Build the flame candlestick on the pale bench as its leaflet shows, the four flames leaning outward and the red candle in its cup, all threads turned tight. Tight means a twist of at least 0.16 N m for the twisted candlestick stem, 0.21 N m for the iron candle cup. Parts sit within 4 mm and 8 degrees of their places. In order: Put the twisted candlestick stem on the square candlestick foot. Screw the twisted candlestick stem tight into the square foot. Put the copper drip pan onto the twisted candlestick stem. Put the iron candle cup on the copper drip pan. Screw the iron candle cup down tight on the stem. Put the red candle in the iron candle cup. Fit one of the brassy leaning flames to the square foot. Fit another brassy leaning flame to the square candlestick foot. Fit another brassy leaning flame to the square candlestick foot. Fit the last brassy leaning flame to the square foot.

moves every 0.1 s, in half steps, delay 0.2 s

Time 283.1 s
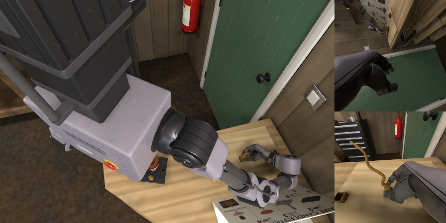C559 R598766343440579491503513599003t515534624i522559625m505545563r488543556l472540551e571688288 L471734431551553568419501559033t515477624i523430625m505430625r489460566l473462559e392705343

R500508500
R500500500
hold
hold
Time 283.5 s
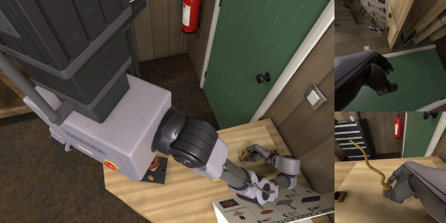C559 R599767343440580491503513599003t516534624i522559625m505545563r488542556l472540551e571688289 L471734431551553568419501559033t515477624i523430625m505430625r489460566l473462559e392705343

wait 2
Rt504523491
hold
Lt500501501i500497501m500501500
Lt500509502i501489503m500510494
Lt500521502i502477502m500521478
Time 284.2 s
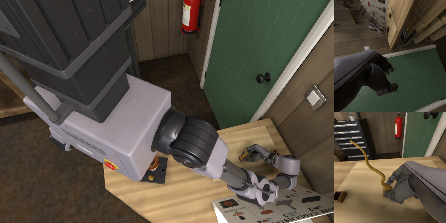C559 R599767343440580491503514599003t515534624i522559625m505545563r488542556l472540551e571688289 L471734431551553568419501559033t515478624i523429625m505430625r489460566l473462559e392705343

Lt501529499i503473499m500524460
Lt501525497i502478497m500515460
Lm500505475
Lm500501490
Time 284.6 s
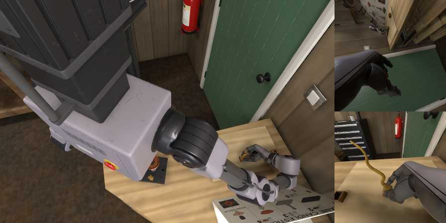C559 R599767343440580491503514599003t515534624i522559625m505545563r488542556l472540551e571688289 L471734431551553568419501559059t515503626i525402627m505455592r489460566l473462559e392705343

Lm500500496
Lm500500498
hold
hold
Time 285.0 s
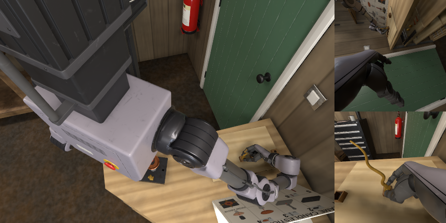C559 R599767343440580491503514599003t515534624i522559625m505545563r488542556l472540551e571688289 L471734431551553568419501559070t515512623i526397625m505457574r489460566l473462559e392705343

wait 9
Rt504521492i498480491
Rt502510497i499491497
Rt500499500i500501500
hold
Rt500499500
Ri500500499
Rt500498500i500501500
Rt501494500i501506500m500500502r500499502l500499501
Rt501491500i501509500m500499506r500499505l500499504
